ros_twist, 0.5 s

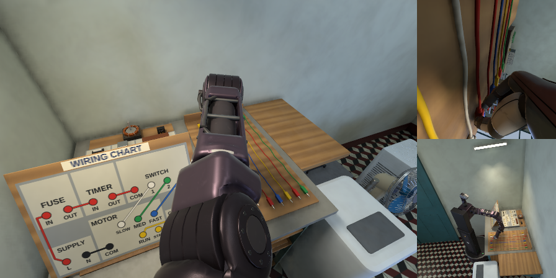R -28 -462 21, -39 72 -58, -88 -48 0, 1, tips 12 29 104, 15 48 105, 6 37 56, -8 34 51, -18 34 46. Base. Head -80 42. Camera 64 -86 604, 13 -73 -67, -98 -17 0

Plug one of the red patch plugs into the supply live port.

twist: {linear: {x: 0.013, y: -0.025, z: 0.066}, angular: {x: -0.14, y: -0.18, z: 0.11}}
gripper: {position: 0.000}
thumb: {thumb_x: 0.003, thumb_y: 0.000, thumb_z: 0.001}
index: {index_x: 0.000, index_y: 0.000, index_z: 0.000}
middle: {middle_x: 0.000, middle_y: 0.002, middle_z: -0.004}
ring: {ring_x: 0.000, ring_y: 0.002, ring_z: -0.004}
little: {little_x: 0.000, little_y: 0.000, little_z: 0.000}
cmd_vel: {linear: {x: 0.000, y: 0.000}, angular: {z: 0.000}}
head: {pan: 0.00, tilt: 0.00}
